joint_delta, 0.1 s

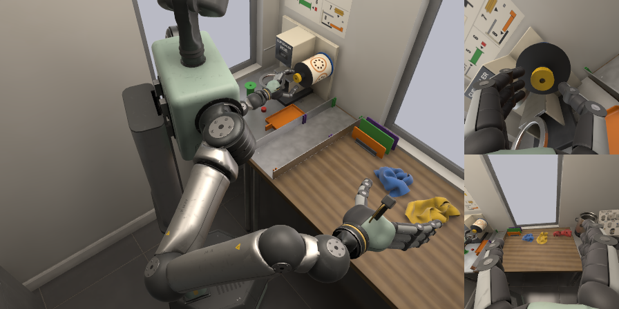R joints 110 136 -67 119 -58 41 171, 321 -553 673, 90 32 -29, 33 -94 -3, 126, tips 0 -75 145, 23 74 147, 0 74 147, -23 74 147. L joints -7 32 -25 82 44 5 78, 591 437 214, 96 28 5, 21 -61 -77, 56, tips 0 38 145, 23 -36 146, 0 -36 146, -23 -36 147. Torso joints 941. Base. Camera -100 -846 1317, 18 64 -75, 95 -32 -4

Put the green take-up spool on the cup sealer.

L481470553508460525669499t500500500i500500500m500500500r500500500 B500500500
